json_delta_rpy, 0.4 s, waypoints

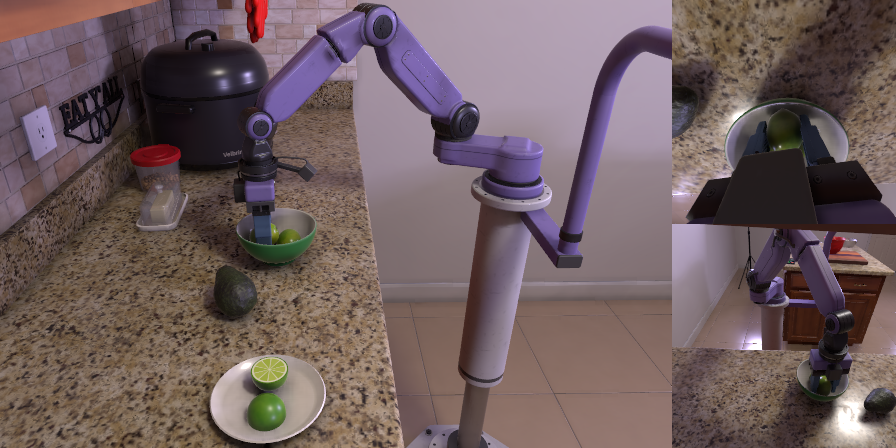R 514 166 47, 0 0 -100, 11 -99 0, 44. Camera 385 1002 512, -1 -88 -47, -100 1 -1

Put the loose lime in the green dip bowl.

{"arm": {"position": {"x": 0.0, "y": -0.1, "z": 2.0}, "rotation": {"roll": 0.1, "pitch": 0.3, "yaw": -0.5}, "grip": 0.61}}
